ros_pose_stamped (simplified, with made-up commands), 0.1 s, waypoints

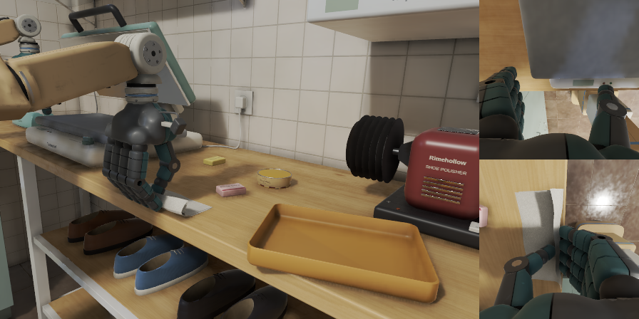R 430 -356 886, 2 0 -100, -100 0 -2, 5, tips 0 -20 179, 43 10 184, 14 10 184, -14 10 184, -43 10 184. L 500 420 995, 0 0 -100, 0 -100 0, 156, tips 0 97 180, 43 -93 183, 14 -93 183, -14 -93 183, -43 -93 183. Camera 68 -901 1115, 74 63 -24, 65 -76 3
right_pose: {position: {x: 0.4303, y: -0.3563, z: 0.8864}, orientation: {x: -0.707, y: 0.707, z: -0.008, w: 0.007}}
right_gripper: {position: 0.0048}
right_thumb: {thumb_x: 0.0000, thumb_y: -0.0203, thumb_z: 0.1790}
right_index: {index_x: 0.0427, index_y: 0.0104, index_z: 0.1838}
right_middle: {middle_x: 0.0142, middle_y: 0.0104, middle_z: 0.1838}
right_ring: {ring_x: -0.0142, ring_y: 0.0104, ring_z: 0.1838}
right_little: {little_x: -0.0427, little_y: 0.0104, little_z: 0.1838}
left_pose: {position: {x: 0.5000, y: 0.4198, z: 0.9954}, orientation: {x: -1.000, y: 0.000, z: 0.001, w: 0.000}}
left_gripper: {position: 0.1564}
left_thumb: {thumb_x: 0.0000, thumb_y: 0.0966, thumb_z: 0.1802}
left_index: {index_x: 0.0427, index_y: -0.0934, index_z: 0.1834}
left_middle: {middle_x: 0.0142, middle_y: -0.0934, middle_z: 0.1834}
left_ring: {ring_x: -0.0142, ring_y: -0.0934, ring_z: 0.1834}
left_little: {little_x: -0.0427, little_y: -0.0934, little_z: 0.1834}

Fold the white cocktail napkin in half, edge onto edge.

right_pose: {position: {x: 0.4315, y: -0.3552, z: 0.8862}, orientation: {x: -0.707, y: 0.707, z: -0.015, w: 0.014}}
right_gripper: {position: 0.0000}
right_thumb: {thumb_x: 0.0000, thumb_y: -0.0150, thumb_z: 0.1777}
right_index: {index_x: 0.0427, index_y: 0.0070, index_z: 0.1822}
right_middle: {middle_x: 0.0142, middle_y: 0.0070, middle_z: 0.1822}
right_ring: {ring_x: -0.0142, ring_y: 0.0060, ring_z: 0.1822}
right_little: {little_x: -0.0427, little_y: 0.0060, little_z: 0.1822}
left_pose: {position: {x: 0.5004, y: 0.4199, z: 0.9952}, orientation: {x: -1.000, y: 0.000, z: 0.001, w: 0.000}}
